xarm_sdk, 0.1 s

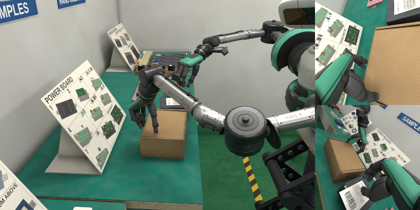R 482 -248 161, 23 22 -95, 70 64 32, 20, tips 15 30 124, 24 64 125, 6 65 125, -10 40 66, -21 39 60. L 611 5 91, -15 16 -98, -63 75 22, 80, tips 15 -2 125, 24 -102 125, 7 -92 125, -10 -40 66, -22 -39 59. Base. Camera 487 858 571, 10 -90 -42, -100 -9 -3
right.set_servo_cartesian([481.8, -247.7, 160.8, 161.4, -0.3, 132.3])
right.set_gripper_position(177)
right.move_thumb(14.5, 29.5, 123.9)
right.move_index(24.1, 64.3, 125.0)
right.move_middle(6.5, 64.6, 125.4)
right.move_ring(-9.7, 40.1, 65.8)
right.move_little(-21.0, 39.1, 59.7)
left.set_servo_cartesian([611.4, 5.3, 91.0, 167.3, -0.5, -139.9])
left.set_gripper_position(707)
left.move_thumb(15.4, -2.1, 124.5)
left.move_index(24.0, -102.0, 125.4)
left.move_middle(6.6, -91.8, 125.0)
left.move_ring(-9.8, -40.3, 65.7)
left.move_little(-21.7, -39.0, 59.4)
base.move(0.0, 0.0, 0.0)

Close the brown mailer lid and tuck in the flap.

right.set_servo_cartesian([481.0, -247.2, 161.2, 161.4, -0.3, 132.3])
right.set_gripper_position(178)
right.move_thumb(14.6, 29.3, 124.0)
right.move_ring(-9.8, 40.1, 65.6)
right.move_little(-21.1, 39.0, 59.5)
left.set_servo_cartesian([612.0, 49.9, 111.4, 170.3, -0.7, -144.5])
left.set_gripper_position(584)
left.move_thumb(15.4, -13.1, 124.5)
left.move_index(24.2, -101.5, 125.6)
left.move_middle(6.6, -79.8, 125.0)
left.move_ring(-9.8, -40.2, 65.2)
left.move_little(-21.5, -39.0, 59.4)
base.move(0.1, -0.1, 0.0)
